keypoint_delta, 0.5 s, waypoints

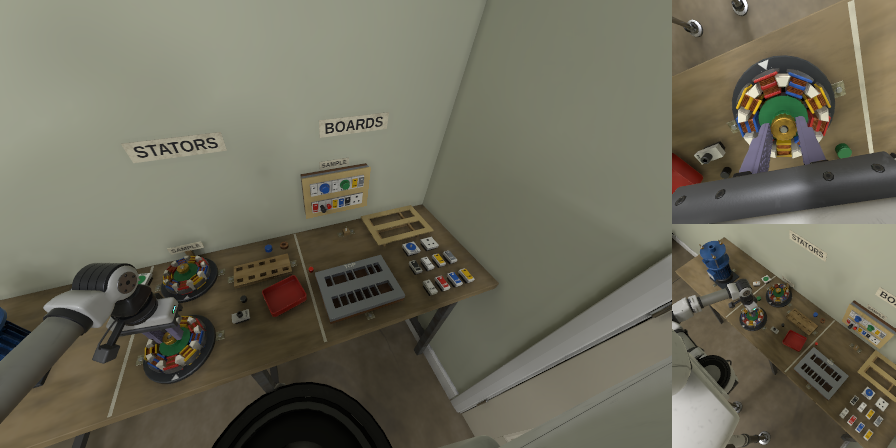R -397 575 230, -1 100 0, -98 -1 -19, 31. Base. Camera 648, 0 68 73, 100 0 0

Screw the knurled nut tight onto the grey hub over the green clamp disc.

R500500499507500515493500487
